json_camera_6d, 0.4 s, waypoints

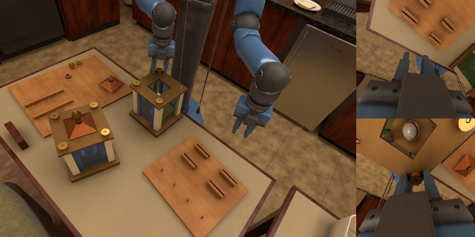R -75 -198 887, -13 63 77, -99 -2 -15, 34. L 202 39 710, -13 63 77, -92 -36 14, 28. Base. Camera 765, 13 -62 -77
{"right": {"position": [-0.075, -0.198, 0.887], "rotation": [0.078, 0.778, -0.623, -0.988, -0.024, -0.153], "gripper": 0.034}, "left": {"position": [0.202, 0.039, 0.710], "rotation": [-0.365, 0.690, -0.625, -0.921, -0.364, 0.136], "gripper": 0.028}, "base": [0.000, 0.000, 0.000]}

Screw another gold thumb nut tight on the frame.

{"right": {"position": [-0.076, -0.198, 0.887], "rotation": [0.829, 0.496, -0.257, -0.542, 0.600, -0.588], "gripper": 0.034}, "left": {"position": [0.202, 0.039, 0.710], "rotation": [-0.365, 0.690, -0.625, -0.921, -0.364, 0.136], "gripper": 0.028}, "base": [0.000, 0.000, 0.000]}
